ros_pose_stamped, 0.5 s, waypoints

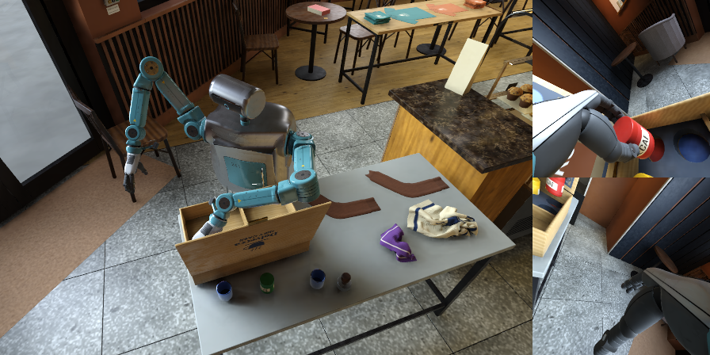R 348 -448 144, 0 0 -100, 100 0 0, 96, tips 15 -12 123, 21 106 124, 4 106 125. L 602 -16 137, 16 -7 -99, -89 43 -17, 46, tips 16 -15 124, 20 -76 125, 4 -76 125. Base. Camera 1146 409 1162, -68 -21 -70, -28 96 -2
right_pose: {position: {x: 0.3483, y: -0.4477, z: 0.1443}, orientation: {x: -0.707, y: -0.707, z: 0.000, w: 0.000}}
right_gripper: {position: 0.0960}
right_thumb: {thumb_x: 0.0150, thumb_y: -0.0120, thumb_z: 0.1231}
right_index: {index_x: 0.0212, index_y: 0.1056, index_z: 0.1243}
right_middle: {middle_x: 0.0040, middle_y: 0.1063, middle_z: 0.1253}
left_pose: {position: {x: 0.6019, y: -0.0158, z: 0.1373}, orientation: {x: -0.530, y: 0.843, z: -0.072, w: 0.047}}
left_gripper: {position: 0.0463}
left_thumb: {thumb_x: 0.0158, thumb_y: -0.0146, thumb_z: 0.1242}
left_index: {index_x: 0.0201, index_y: -0.0758, index_z: 0.1249}
left_middle: {middle_x: 0.0043, middle_y: -0.0760, middle_z: 0.1251}
base: {forward: 0.0000, left: 0.0000, turn_left: 0.000}

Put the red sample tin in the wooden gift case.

right_pose: {position: {x: 0.3482, y: -0.4481, z: 0.1449}, orientation: {x: -0.707, y: -0.708, z: 0.000, w: 0.000}}
left_pose: {position: {x: 0.6074, y: -0.0204, z: 0.1113}, orientation: {x: -0.532, y: 0.842, z: -0.074, w: 0.048}}
left_gripper: {position: 0.0314}
left_thumb: {thumb_x: 0.0163, thumb_y: -0.0357, thumb_z: 0.1204}
left_index: {index_x: 0.0196, index_y: -0.0632, index_z: 0.1223}
left_middle: {middle_x: 0.0042, middle_y: -0.0680, middle_z: 0.1233}
base: {forward: -0.0003, left: 0.0003, turn_left: 0.000}
